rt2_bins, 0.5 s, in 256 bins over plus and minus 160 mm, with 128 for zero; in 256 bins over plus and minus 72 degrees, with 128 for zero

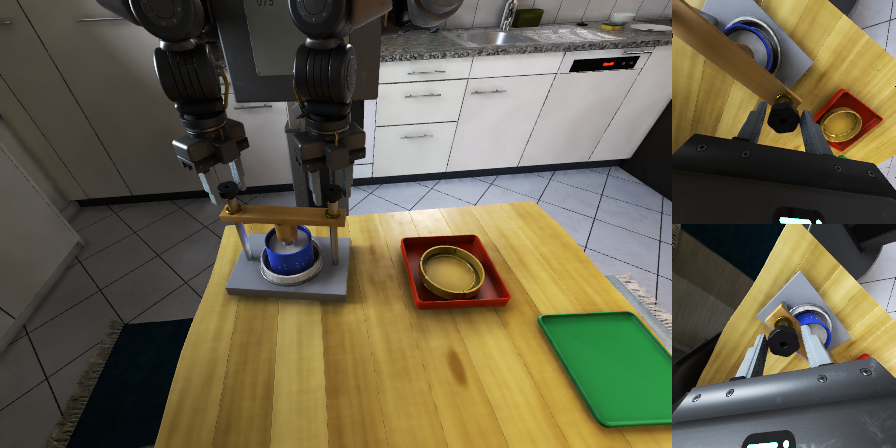R 403 -126 995, 0 0 -100, -82 57 0, 47. L 416 73 994, 0 0 -100, -39 92 0, 47. Base. Camera 871 103 1324, -75 -4 -66, -3 100 -3

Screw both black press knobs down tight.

0 127 128 128 128 128 234 146 128 128 128 128 128 233 146 128 128 128
